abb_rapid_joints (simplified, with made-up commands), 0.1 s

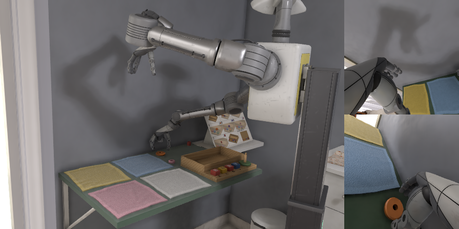R joints 39 34 -41 54 61 -38 -13, 757 -340 42, -1 0 -100, 91 42 0, 71, tips 11 7 134, 25 94 136, 7 95 135, -11 43 71. L joints 98 38 -68 83 -112 85 -114, 675 -17 528, 0 0 -100, -100 0 0, 104, tips 9 10 133, 25 -112 135, 6 -113 135, -11 -113 131. Torso joints 887. Base. Camera -195 1266 669, 47 -86 -22, -87 -49 4
T_ROB_R: MoveAbsJ [39.3,33.8,-41.4,54.0,61.3,-38.3,-12.9], v10, fine, tool0;
T_ROB_R: g_MoveTo 71.0;
T_ROB_R: Set_thumb [11.5,7.2,133.9];
T_ROB_R: Set_index [25.4,94.5,135.5];
T_ROB_R: Set_middle [7.2,94.5,135.4];
T_ROB_R: Set_ring [-10.6,43.4,71.3];
T_ROB_L: MoveAbsJ [97.8,37.6,-67.7,83.4,-112.2,84.9,-113.7], v10, fine, tool0;
T_ROB_L: g_MoveTo 103.7;
T_ROB_L: Set_thumb [8.8,9.9,133.1];
T_ROB_L: Set_index [24.9,-112.4,134.9];
T_ROB_L: Set_middle [6.5,-112.6,135.3];
T_ROB_L: Set_ring [-11.4,-113.2,131.3];
Set_torso [887.3];
Set_base [0.0,0.0,0.0];

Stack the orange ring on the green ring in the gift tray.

T_ROB_R: MoveAbsJ [39.4,33.3,-41.6,53.1,60.8,-37.8,-12.6], v40, fine, tool0;
T_ROB_R: Set_thumb [11.4,7.4,133.9];
T_ROB_R: Set_middle [7.1,94.7,135.4];
T_ROB_R: Set_ring [-10.6,43.1,71.0];
T_ROB_L: MoveAbsJ [97.7,37.6,-67.7,83.3,-112.1,84.8,-113.7], v10, fine, tool0;
Set_base [-0.2,0.0,0.0];
